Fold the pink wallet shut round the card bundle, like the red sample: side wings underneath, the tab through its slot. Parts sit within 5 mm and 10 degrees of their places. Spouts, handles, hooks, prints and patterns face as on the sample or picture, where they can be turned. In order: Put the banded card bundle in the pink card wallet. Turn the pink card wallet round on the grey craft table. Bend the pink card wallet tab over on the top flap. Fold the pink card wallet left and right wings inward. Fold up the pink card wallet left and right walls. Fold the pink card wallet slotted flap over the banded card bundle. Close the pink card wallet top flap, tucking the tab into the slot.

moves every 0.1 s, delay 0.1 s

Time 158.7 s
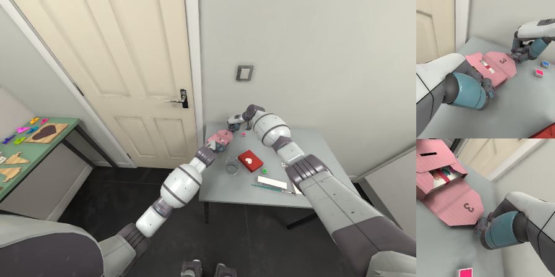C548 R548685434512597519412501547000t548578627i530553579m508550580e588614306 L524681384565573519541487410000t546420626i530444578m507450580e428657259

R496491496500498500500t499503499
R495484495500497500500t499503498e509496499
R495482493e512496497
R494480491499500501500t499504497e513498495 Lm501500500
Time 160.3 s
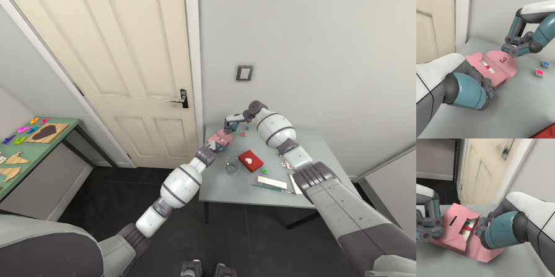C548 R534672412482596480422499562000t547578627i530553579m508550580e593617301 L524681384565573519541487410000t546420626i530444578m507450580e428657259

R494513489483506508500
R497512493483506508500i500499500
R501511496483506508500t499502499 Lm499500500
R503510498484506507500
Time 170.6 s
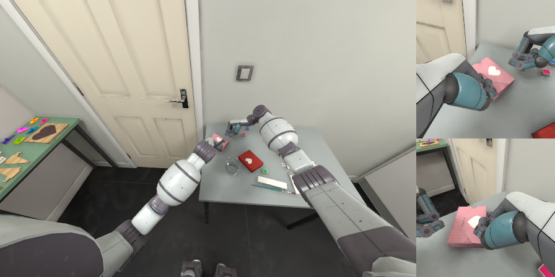C548 R538672404468585459434510574000t547578626i530556578m508550580e593619299 L516670378552584515545488412000t547421627i530444578m507450580e425656262

R530469508515498489500 L469467493491499519500t499499499i501502500
R525475505513498490500t500501500 L474473496492499517500
R518482503511499492500 L481482497494499514500
R509493501506499495500i500499500 L490491498496499509500i500501501
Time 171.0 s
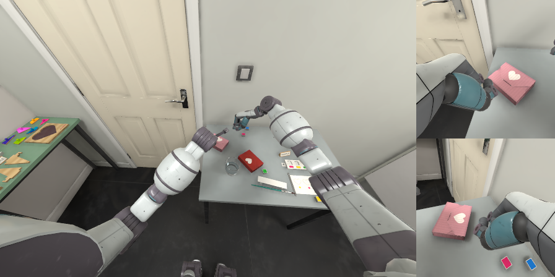C548 R550661408483596477433506574000t547578627i530556578m508550580e605615296 L503659375531595507550490414000t547422627i530446578m507450580e423652273

hold
R500499501500500500500
R500500500t499501499i500499500 Li500501501
Rt499502499i501498500
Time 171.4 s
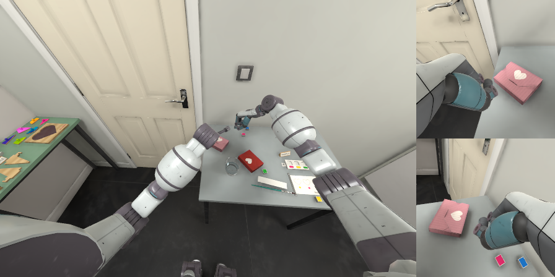C548 R551660408485597480433505574000t547578627i530555578m508550580e608615294 L502657374525597505551491414000t547422627i530446578m507450580e423651276

L500500500t499500501i500504505m500500501
Ri500499501 Lt498514513i499508530m500502515
Ri500499501 Lt495541526i500487564m500487549
R500501500 Lt482572524i502441573m499448569
Ri500499501 Lt478566512i504424551m499422556
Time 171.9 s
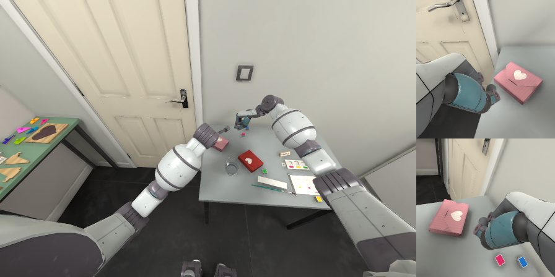C548 R551660408485597480433505574000t547578627i530554578m508550580e608615294 L502657374525597505551491414000t548440642i529455606m507452599e423651277

Ri500499501 Lt483551499i499438513m499433526
Lt488526495i498469496
Ri500499501 Li498487496m500487499
hold
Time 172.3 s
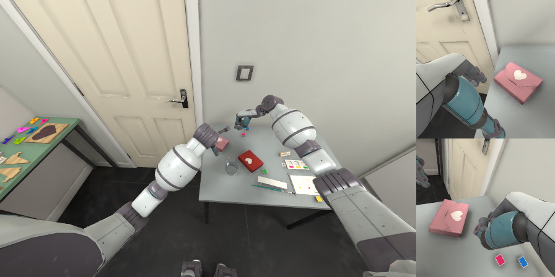C548 R551660408485597480433505574000t547578627i530553579m508550580e608615294 L502657374525597505551491414113t526509653i530376656m506375655e424651277

Ri500499501
hold
Lt500501500
Rt499497504i500494511m500500503
Rt496477519i500496542m500497520
Rt489446528i501526571m499524559
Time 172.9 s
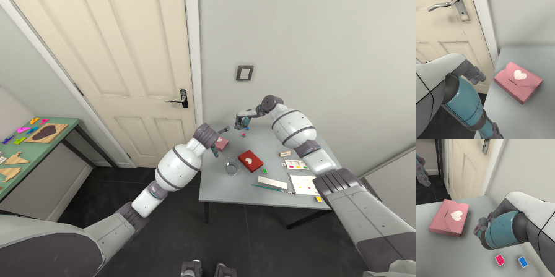C548 R551660408485597480433505574000t547577628i530551580m508550580e608615294 L502657374525597505551491414119t522514652i530374655m506370654e424651277

Rt480427520i502567568m499560569
Rt477440506i502574540m498574551
Rt484458497i499552505m499553518
Rt491480496i498525495m500528501
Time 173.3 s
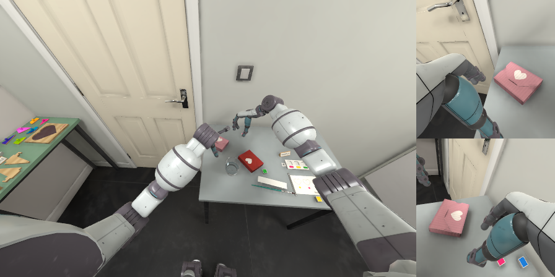C548 R551660408485597480433505574075t530506656i532605658m506599653e608615294 L502657374525597505551491414119t522514652i530374655m506370654e424651277

Rm500515499
hold
hold
hold
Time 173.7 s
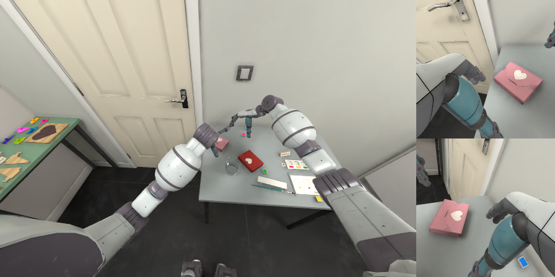C548 R551660408485597480433505574119t521487652i530630653m506629655e608615294 L502657374525597505551491414119t522514652i530374655m506370654e424651277

hold
hold
hold
hold
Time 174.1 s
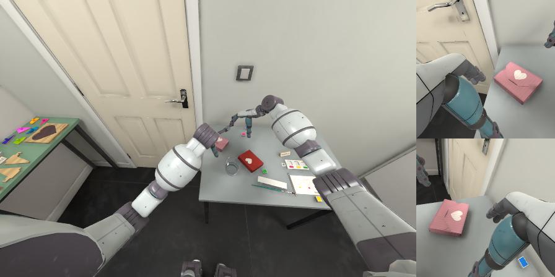C548 R551660408485597480433505574119t521486652i530630653m506630655e608615294 L502657374525597505551491414119t522514652i530374655m506370654e424651277

hold
hold
hold
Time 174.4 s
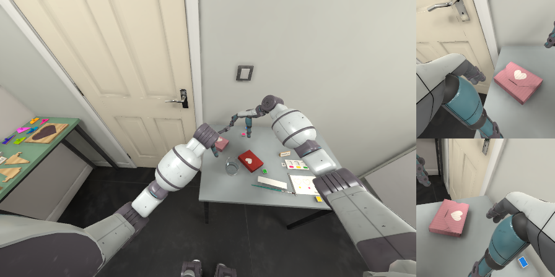C548 R551660408485597480433505574119t521486652i530630653m506630655e608615294 L502657374525597505551491414119t522514652i530374655m506370654e424651276

hold
hold
hold
hold
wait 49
done
